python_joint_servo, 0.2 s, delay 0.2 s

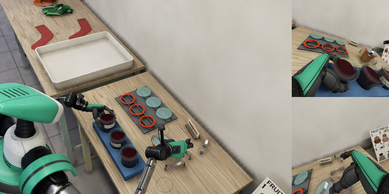R joints 63 76 -37 111 59 -52 93, 631 -313 193, 49 58 -66, 77 -64 0, 96, tips 15 -12 123, 24 105 124, 7 107 125, -10 40 66, -21 39 60. L joints 28 55 -25 132 52 -45 78, 489 64 81, 5 -83 -55, -100 -8 4, 76, tips 14 -4 124, 23 -95 126, 6 -95 125, -10 -43 56, -22 -41 51. Torso joints 157. Base. Camera -8 -814 1186, 48 56 -68, 78 -62 5
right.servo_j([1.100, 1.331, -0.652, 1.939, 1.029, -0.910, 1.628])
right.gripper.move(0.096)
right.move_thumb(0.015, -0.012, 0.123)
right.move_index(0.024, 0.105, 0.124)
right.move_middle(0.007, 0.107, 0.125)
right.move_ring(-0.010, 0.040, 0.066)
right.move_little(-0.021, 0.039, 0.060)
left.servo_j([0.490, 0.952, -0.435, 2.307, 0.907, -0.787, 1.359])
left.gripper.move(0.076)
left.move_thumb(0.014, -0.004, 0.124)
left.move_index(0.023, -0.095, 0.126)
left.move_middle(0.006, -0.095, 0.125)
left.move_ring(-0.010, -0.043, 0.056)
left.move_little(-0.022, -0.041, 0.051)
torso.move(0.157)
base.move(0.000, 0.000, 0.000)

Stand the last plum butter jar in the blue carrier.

right.servo_j([1.099, 1.333, -0.651, 1.941, 1.029, -0.909, 1.630])
right.move_index(0.024, 0.106, 0.124)
right.move_ring(-0.010, 0.040, 0.067)
left.servo_j([0.461, 0.952, -0.441, 2.296, 0.891, -0.755, 1.345])
left.gripper.move(0.061)
left.move_thumb(0.019, -0.031, 0.122)
left.move_index(0.023, -0.083, 0.127)
left.move_middle(0.006, -0.083, 0.125)
left.move_little(-0.021, -0.041, 0.052)
